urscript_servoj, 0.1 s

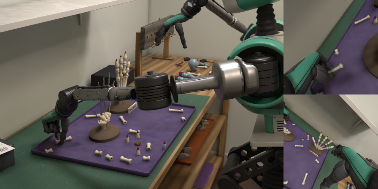R joints 66 76 -24 125 76 -93 40, 461 -301 299, 0 0 -100, 100 0 0, 96, tips 15 -12 123, 21 106 124, 4 106 125, -13 107 122, -28 104 102. L joints 91 28 -96 50 96 -39 -9, 719 177 20, 0 0 -100, -88 47 0, 0, tips 15 -36 124, 16 -57 125, 6 -44 68, -9 -40 60, -21 -40 54. Torso joints 194. Base. Camera -6 1385 644, 31 -90 -31, -94 -34 3
servoj([1.1549, 1.3309, -0.4270, 2.1782, 1.3296, -1.6221, 0.6899]) # right
rq_move(0) # right
set_thumb([0.015, -0.012, 0.123]) # right
set_index([0.021, 0.106, 0.124]) # right
set_middle([0.004, 0.106, 0.125]) # right
set_ring([-0.013, 0.107, 0.122]) # right
set_little([-0.028, 0.104, 0.102]) # right
servoj([1.5811, 0.4960, -1.6814, 0.8811, 1.6679, -0.6813, -0.1526]) # left
rq_move(255) # left
set_thumb([0.015, -0.036, 0.124]) # left
set_index([0.016, -0.057, 0.125]) # left
set_middle([0.006, -0.044, 0.068]) # left
set_ring([-0.009, -0.040, 0.060]) # left
set_little([-0.021, -0.040, 0.054]) # left
set_torso([0.194])
set_base([0.000, 0.000, 0.0000])

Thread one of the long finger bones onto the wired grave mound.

servoj([1.5918, 0.5021, -1.6806, 0.8932, 1.6627, -0.6921, -0.1427]) # left
rq_move(254) # left
set_thumb([0.016, -0.043, 0.122]) # left
set_index([0.017, -0.050, 0.123]) # left
set_middle([0.006, -0.044, 0.065]) # left
set_ring([-0.009, -0.041, 0.057]) # left
set_little([-0.021, -0.041, 0.052]) # left
set_base([0.000, 0.000, -0.0001])
